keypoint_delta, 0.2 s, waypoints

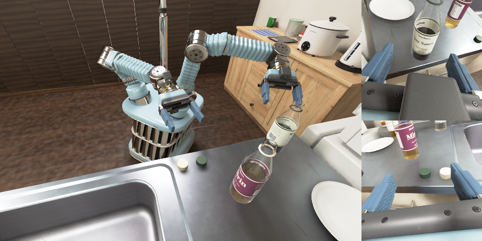R 37 358 395, 45 19 -87, -89 0 -46, 94. L 362 319 474, -16 37 -92, -99 0 17, 94. Camera 1243, 3 66 75, 100 -5 0

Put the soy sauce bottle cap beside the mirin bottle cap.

R500499501500501500500501500 L493497511501500501501501501
